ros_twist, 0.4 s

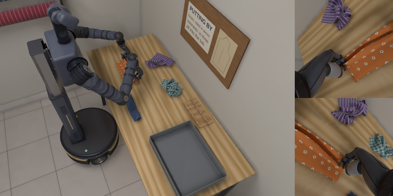R 461 -51 47, -44 0 -90, 90 1 -44, 0, tips 14 53 119, 22 53 125, 4 58 126, -12 50 121, -28 52 109. L 461 187 47, -43 2 -90, -90 5 44, 0, tips 15 -51 120, 23 -59 125, 4 -52 124, -12 -51 121, -27 -53 110. Base. Camera 7 -1225 1414, 27 55 -79, 90 -43 1

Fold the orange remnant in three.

right_twist: {linear: {x: 0.039, y: -0.001, z: -0.034}, angular: {x: -0.01, y: 0.33, z: 0.00}}
right_gripper: {position: 0.000}
right_thumb: {thumb_x: 0.000, thumb_y: 0.000, thumb_z: 0.000}
right_index: {index_x: 0.000, index_y: 0.000, index_z: 0.000}
right_middle: {middle_x: 0.000, middle_y: 0.000, middle_z: 0.000}
right_ring: {ring_x: 0.000, ring_y: 0.000, ring_z: 0.000}
right_little: {little_x: 0.000, little_y: 0.000, little_z: 0.000}
left_twist: {linear: {x: 0.037, y: 0.001, z: -0.036}, angular: {x: 0.01, y: 0.32, z: 0.02}}
left_gripper: {position: 0.000}
left_thumb: {thumb_x: 0.000, thumb_y: 0.000, thumb_z: 0.000}
left_index: {index_x: 0.000, index_y: 0.000, index_z: 0.000}
left_middle: {middle_x: 0.000, middle_y: 0.000, middle_z: 0.000}
left_ring: {ring_x: 0.000, ring_y: 0.000, ring_z: 0.000}
left_little: {little_x: 0.000, little_y: 0.000, little_z: 0.000}
cmd_vel: {linear: {x: 0.000, y: 0.000}, angular: {z: 0.000}}
